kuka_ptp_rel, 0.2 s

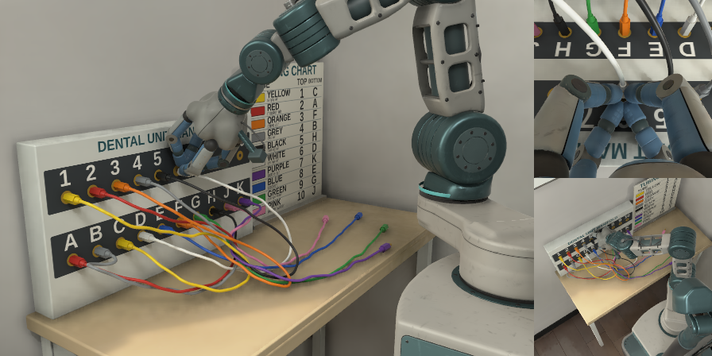R joints 43 -88 3 120 32 19 -21, 604 67 1023, 70 -1 -72, 51 71 49, 5, tips 0 -14 156, 15 0 155, 0 10 153, -9 0 153. Torso joints 559. Camera -70 745 1212, 58 -79 -23, -81 -59 -1

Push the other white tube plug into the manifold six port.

PTP_REL {A1 -0.21, A2 1.80, A3 1.26, A4 -1.57, A5 -1.06, A6 -0.13, A7 -0.94}
GRIP(0.0)
SET_thumb({thumb_x 0.0, thumb_y 5.1, thumb_z -3.1})
SET_index({index_x -6.1, index_y 0.0, index_z -5.1})
SET_middle({middle_x 0.0, middle_y -7.2, middle_z -5.1})
SET_ring({ring_x 6.2, ring_y 0.0, ring_z -5.1})
